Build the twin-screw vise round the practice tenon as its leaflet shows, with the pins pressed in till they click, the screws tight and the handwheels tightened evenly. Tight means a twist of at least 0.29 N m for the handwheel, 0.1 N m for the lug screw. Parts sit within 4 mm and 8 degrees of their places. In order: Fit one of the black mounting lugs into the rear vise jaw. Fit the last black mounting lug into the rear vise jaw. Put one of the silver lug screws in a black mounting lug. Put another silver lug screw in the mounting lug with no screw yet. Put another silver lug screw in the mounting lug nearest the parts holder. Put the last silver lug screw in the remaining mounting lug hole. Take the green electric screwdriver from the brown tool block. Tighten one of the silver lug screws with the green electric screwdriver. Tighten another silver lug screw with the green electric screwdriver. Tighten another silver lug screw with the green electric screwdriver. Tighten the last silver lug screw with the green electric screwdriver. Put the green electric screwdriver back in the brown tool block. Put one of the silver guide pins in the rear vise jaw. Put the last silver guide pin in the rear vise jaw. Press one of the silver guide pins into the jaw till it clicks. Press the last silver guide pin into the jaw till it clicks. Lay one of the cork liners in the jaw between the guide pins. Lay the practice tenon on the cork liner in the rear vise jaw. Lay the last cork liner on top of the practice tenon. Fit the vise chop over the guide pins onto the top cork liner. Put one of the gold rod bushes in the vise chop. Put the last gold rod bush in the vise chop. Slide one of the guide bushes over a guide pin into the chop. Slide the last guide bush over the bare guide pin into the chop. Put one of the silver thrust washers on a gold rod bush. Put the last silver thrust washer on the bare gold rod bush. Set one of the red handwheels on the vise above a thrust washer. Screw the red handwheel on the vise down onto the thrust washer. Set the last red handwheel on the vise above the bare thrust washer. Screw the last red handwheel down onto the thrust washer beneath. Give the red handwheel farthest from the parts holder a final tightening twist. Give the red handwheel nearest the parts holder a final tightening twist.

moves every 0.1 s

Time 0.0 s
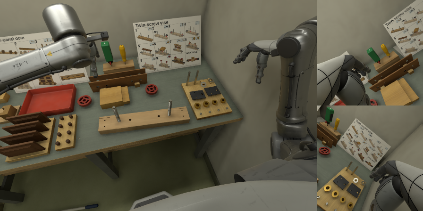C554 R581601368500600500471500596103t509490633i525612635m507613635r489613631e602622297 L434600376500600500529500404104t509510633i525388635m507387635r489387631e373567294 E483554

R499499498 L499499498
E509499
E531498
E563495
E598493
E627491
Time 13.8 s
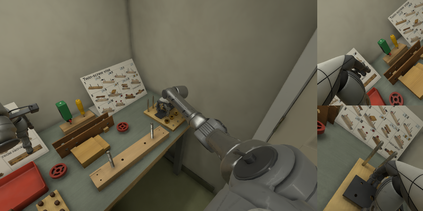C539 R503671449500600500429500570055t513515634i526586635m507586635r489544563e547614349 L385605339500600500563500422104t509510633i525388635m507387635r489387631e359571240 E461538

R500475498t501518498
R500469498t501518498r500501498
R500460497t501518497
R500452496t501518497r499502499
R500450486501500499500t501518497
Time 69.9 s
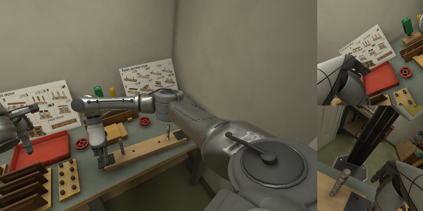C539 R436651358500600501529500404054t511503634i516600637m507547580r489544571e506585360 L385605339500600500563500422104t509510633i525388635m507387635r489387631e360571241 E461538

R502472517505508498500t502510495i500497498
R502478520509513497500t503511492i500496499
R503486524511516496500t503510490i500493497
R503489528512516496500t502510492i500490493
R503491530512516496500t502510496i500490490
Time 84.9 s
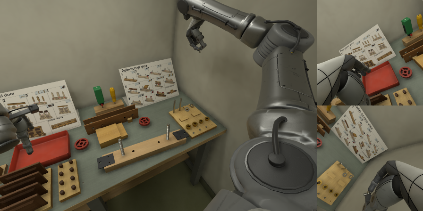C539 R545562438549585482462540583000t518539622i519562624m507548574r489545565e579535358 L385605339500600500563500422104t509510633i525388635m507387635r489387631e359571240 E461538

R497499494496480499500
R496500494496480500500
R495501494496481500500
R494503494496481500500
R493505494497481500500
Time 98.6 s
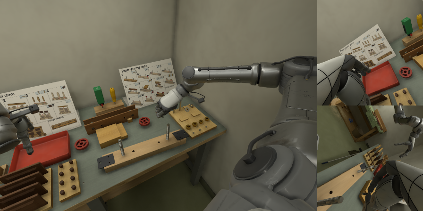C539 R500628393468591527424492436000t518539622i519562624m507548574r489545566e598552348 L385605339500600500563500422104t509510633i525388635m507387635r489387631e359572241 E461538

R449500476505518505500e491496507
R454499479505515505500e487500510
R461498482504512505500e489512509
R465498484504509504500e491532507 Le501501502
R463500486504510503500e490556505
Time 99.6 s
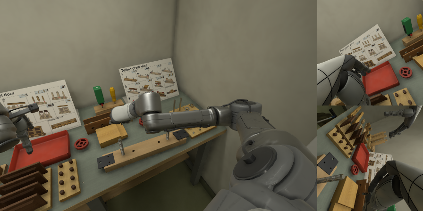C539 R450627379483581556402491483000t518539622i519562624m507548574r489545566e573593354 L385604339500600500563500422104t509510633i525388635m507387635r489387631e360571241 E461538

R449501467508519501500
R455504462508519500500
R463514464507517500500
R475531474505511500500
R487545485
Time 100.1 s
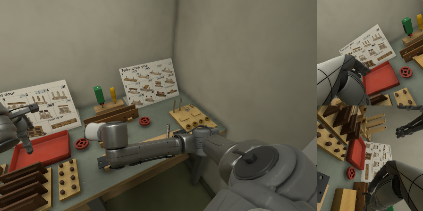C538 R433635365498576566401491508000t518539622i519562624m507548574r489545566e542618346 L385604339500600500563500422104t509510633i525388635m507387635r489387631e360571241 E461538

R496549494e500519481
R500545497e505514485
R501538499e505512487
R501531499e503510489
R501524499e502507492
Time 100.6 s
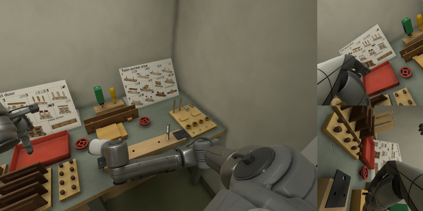C539 R432654364499575566401491509000t518539622i519562624m507548574r489545566e543626338 L385605339500600500563500422104t509510633i525388635m507387635r489387631e360571241 E461538

R500516499
R500508499
hold
R501499499
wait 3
R501499499
hold
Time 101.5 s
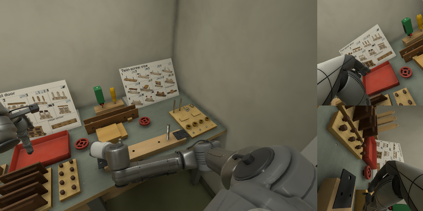C538 R432659364498575566401491508000t518539622i519562624m507548574r489545566e544628337 L385605339500600500563500422104t509510633i525388635m507387635r489387631e360571241 E461538

hold
hold
R501500499503500501500
R502502499506500503500
R503504497510500504500
R503504497513500505500
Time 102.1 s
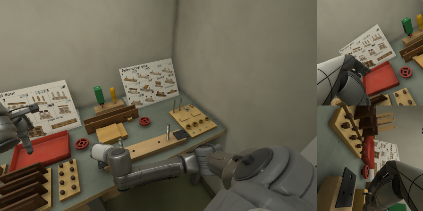C538 R433660364496568573401486507000t518539622i519562624m507548574r489545566e546630334 L385605339500600500563500422104t509510633i525388635m507387635r489387631e360571241 E461538

R503505496514500506500
R504506496515500506500
R503505496514500505500
R503505497512500505500e503506491
R502504498510500504500
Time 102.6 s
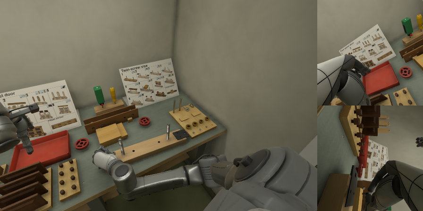C538 R434662364490550586403475503000t518539622i519562624m507548574r489545566e549635326 L385605339500600500563500422104t509510633i525388635m507387635r489387631e360571241 E461538

R502504498508500503500
R501506498
R501509498
hold
R501502499
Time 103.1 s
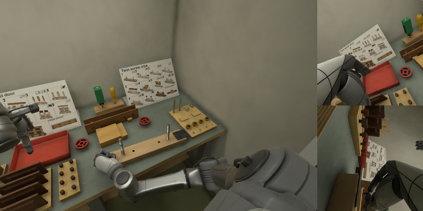C538 R434665363489545589404474502000t518539622i519562624m507548574r489545566e549637324 L385605339500600500563500422104t509510633i525388635m507387635r489387631e360571241 E461538

hold
hold
R501501498
R501503496
R500504497
hold
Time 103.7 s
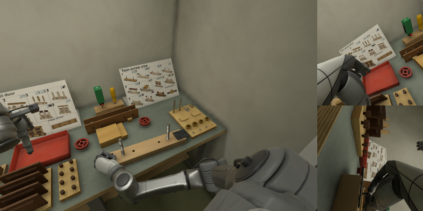C538 R434666362489545589404474502000t518539622i519562624m507548574r489545566e549637323 L385605339500600500563500422104t509510633i525388635m507387635r489387631e360571241 E461538

R499500501
R499499502
hold
R500499501
hold
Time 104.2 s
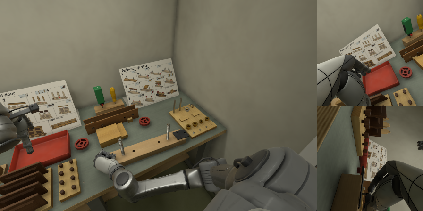C538 R433666363489545589404474502000t518539622i519562624m507548574r489545566e549637323 L385605339500600500563500422104t509510633i525388635m507387635r489387631e360571241 E461538

R500500500
R501501499
R501501498
R501501498
hold
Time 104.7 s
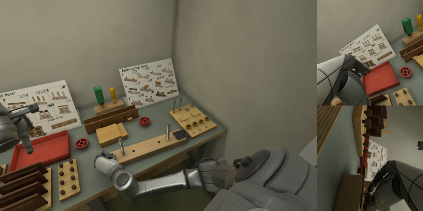C538 R433667363489545589404474502000t518539622i519562624m507548574r489545566e549637323 L385605339500600500563500422104t509510633i525388635m507387635r489387631e360571241 E461538

hold
hold
R501500500
hold
R501501501
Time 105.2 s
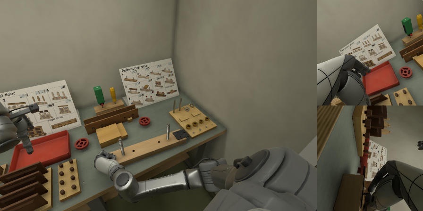C538 R433667363489545589404474502000t518539622i519562624m507548574r489545566e549637323 L385605339500600500563500422104t509510633i525388635m507387635r489387631e360571241 E461538

R501502500
hold
R500500498t500501500r500500499
hold
R501499497t500500501i500499501m499499507r500499505
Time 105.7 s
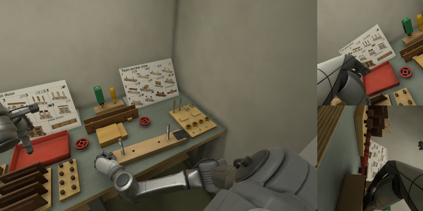C538 R434668363489545589404474502000t518543621i520558623m507548573r489545565e549637323 L385605339500600500563500422104t509510633i525388635m507387635r489387631e360571241 E461538

R501499498t500502501i500497501
Rr500499505
Rt501503501
R501496498t500501500i500500499
R502493496t499496500i499505500
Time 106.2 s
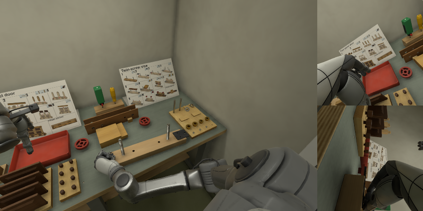C538 R434667363489545589404474502000t518544623i520557624m506547580r489543571e549637323 L385605339500600500563500422104t509510633i525388635m507387635r489387631e360571241 E461538

R503489495t499491499i499509499
R502487496t499497500i499504500
R502482495
R503478494t500499500i500501500
R503475493t499494500i499505500
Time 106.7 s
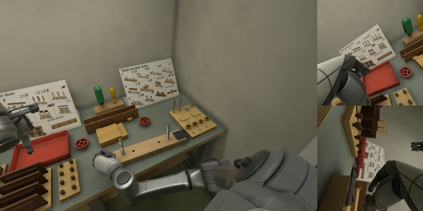C538 R435659360489545589404474502001t518538622i519564624m506547580r489543571e551637323 L385605339500600500563500422104t509510633i525388635m507387635r489387631e360571241 E461538

R503475494
R503478495i499504500e499496506
R502482496
R501489497
R501495498
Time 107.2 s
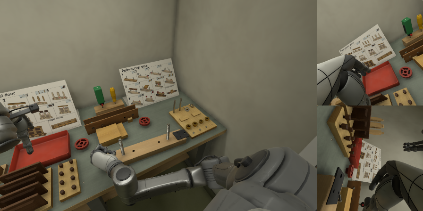C538 R436651358489545589404474502008t517533623i518569624m506547580r489543571e551636325 L385605339500600500563500422104t509510633i525388635m507387635r489387631e360571241 E461538

hold
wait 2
Li499500500m500503500
Li497500500m499521497r499514501
Li494500500m499551481r499542493
Li493500500m500559454r500565465
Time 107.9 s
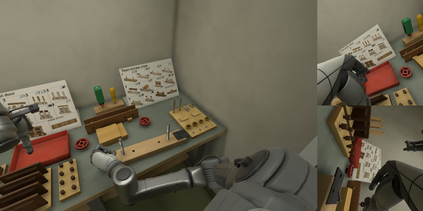C538 R436650358489545589404474502008t517533623i518569624m506547580r489543571e551636325 L385605339500600500563500422087t509510633i520388635m506426625r488417629e360571241 E461538

Lm501541451r501554446
Lm501515466r502526453
hold
Lm500500496r501501492
Lt500497501i499501500r500499495
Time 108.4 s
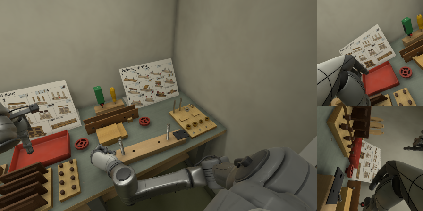C538 R436650358489545589404474502008t517533623i518569624m506547580r489543571e551636325 L385605339500600500563500422073t509510633i517389635m506453581r489457575e360571241 E461538

L499499499500498500500t501494501i499504501r500499496
L497500499501495500500t501491500i499507500
L494502500501492499500t502490500i500508500
L492506500502488499500t501490500i500507499
L489510500502485499500t502490498i500507499
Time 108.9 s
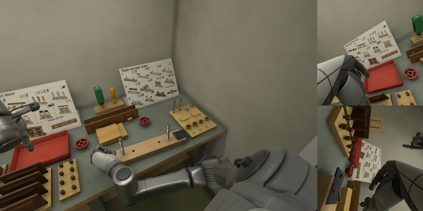C538 R436650358489545589404474502008t517533623i518569624m506547580r489543571e551636325 L382607339501600502573500432053t511496634i516402636m506453581r489456572e360573242 E461538

L488513500503483499500t502490495i500508496
L487513500503482499500t502490492i500510493
L487513500503481499500t502490490i500510490
L486513501503481500500t502490493i500510492
L487514501503481500500t502490496i501510495e507509508
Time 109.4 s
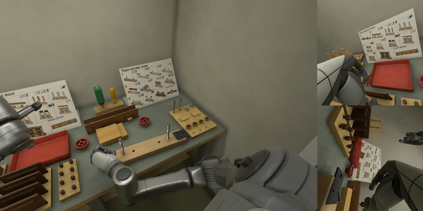C538 R436650358489545589404474502008t517533623i518569624m506547580r489543571e551636325 L375614340502600508591501459028t515480623i516418625m506453581r489456572e363579244 E461538

L487514501503481499500i501510498
L486513500502481499500i501510500
L487513500502482499500t501498500i501505500
L488512500503483500500t501497500i501505500
L490511500503485500500t501495500
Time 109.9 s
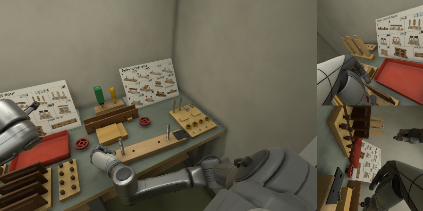C538 R436650358489545589404474502008t517533623i518569624m506547580r489543571e551636325 L369620341501599512599500487018t516474622i518428624m506453580r489456572e367584247 E461538

L492509500502487500500i500503500
L493507500501490500500t501495500
L494505500501492500500t500497499i500504498m500500499r500500499
L496503499501494500500t500500501i500501500m500501500r500501500
Lt500499500m500500501r500501500
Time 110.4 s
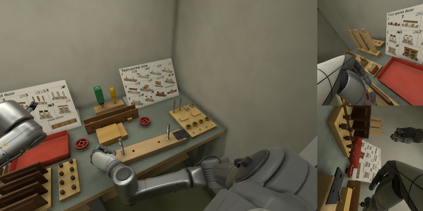C538 R436650358489545589404474502008t517533623i518569624m506547580r489543571e551636325 L365624341500599515600500505010t517469622i518432623m507453580r489457571e370587249 E461538

Lm500500501
hold
Lr500499500
hold
hold
L501498498
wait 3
B498501498
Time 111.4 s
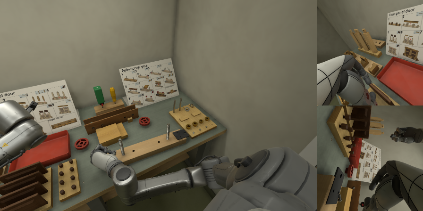C538 R436650358489545589404474502008t517533623i518569624m506547580r489543571e551636325 L365624341499599515600500505009t517468622i518431624m507453580r489456571e370588249 E461538

B489505488
B475512472
B463520457
B457523450
B458522452
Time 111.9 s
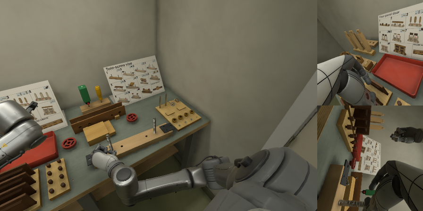C539 R436650357489545589404473502008t517533623i518569624m506547580r489543571e551636324 L365623341499599515600500505009t517468622i518431624m507453580r489456571e369588249 E461538

B466517462
B481509478
B495498486
B502484477
B503472460
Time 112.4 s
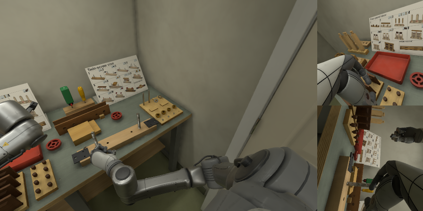C538 R436650359490545589403474502008t517533623i518569624m506547580r489543571e553636327 L365625342500599515600499505009t517467622i518431624m507453580r489456571e372588251 E461538

B502464449
B501463448
B501470458
B501483476
hold
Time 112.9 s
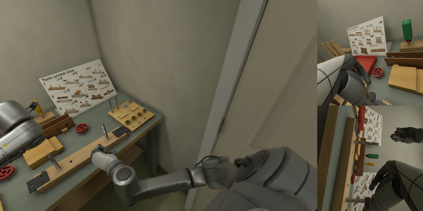C539 R435650357489545588404473502008t517533623i518569624m506547580r489543571e548636323 L364623340498599514600501505009t517467622i518431624m507453580r489456571e367587247 E461538

hold
hold
hold
hold
hold
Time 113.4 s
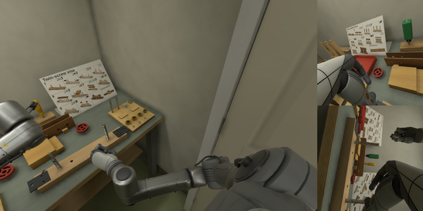C538 R436650358489545589404474502008t517533623i518569624m506547580r489543571e551636325 L365624341499599515600500505009t517467622i518431624m507453580r489456571e370588249 E461538

hold
hold
E503500
E522503
E552508
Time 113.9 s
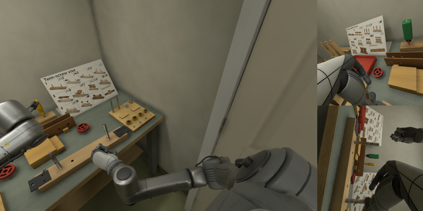C539 R438650359491545589404474503008t517533623i518569624m506547580r489543571e553636324 L367624344500599515600500503009t517467622i518431624m507453580r489456571e370587252 E462538

E588514
E617518
E633521
E632521
E615518
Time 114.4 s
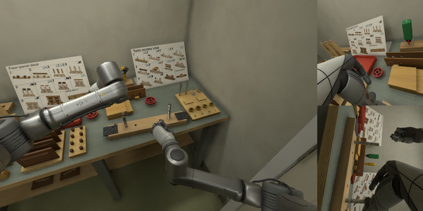C544 R514649371539545581420474553008t517533623i518569624m506547580r489543571e593634281 L445622395507599513587500450009t517467622i518431624m507453580r489456571e400586315 E494543

E584513
hold
hold
hold
hold
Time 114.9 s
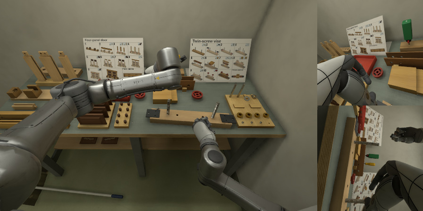C546 R553648361560545566438474574008t517533623i518569624m506547580r489543571e603633252 L494621404511599510569500427009t517467622i518431624m507453580r489456571e428585340 E511546

hold
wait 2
L499506499
L498515499
L498525499
L497531499
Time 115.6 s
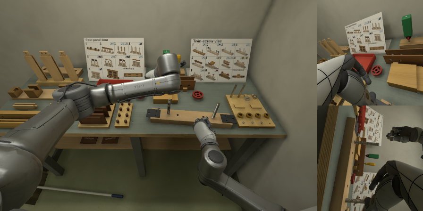C546 R554648361560545566439474574008t517533623i518569624m506547580r489543571e603633251 L494629404510599510569500427009t517467622i518431624m507453580r489456571e428588339 E511546

L497537499
L497540499e500515493
L497538499
L498534499
L499528499
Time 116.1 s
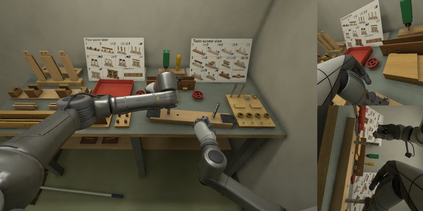C546 R554648361560545566439474574008t517533623i518569624m506547580r489543571e603633251 L493648404510599510569500427009t517467622i518431624m507453580r489456571e428596335 E511546

L499524498
L499518499
L499513499
L499507499
hold
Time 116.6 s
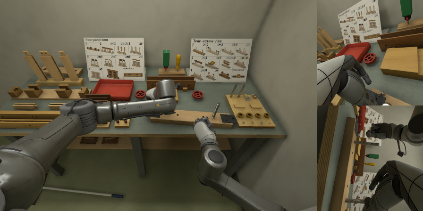C546 R554648361560545566439474574008t517533623i518569624m506547580r489543571e603633251 L493655404511599510569500427009t517467622i518431624m507453580r489456571e429600333 E511546

hold
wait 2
L501504500t500499500i500502500
L503509501t500498500i500503499
L503512502t500493498i501508497m500500497r500500498
L502510502501500500500t500499500i500502499m500499500r500501500e506500500
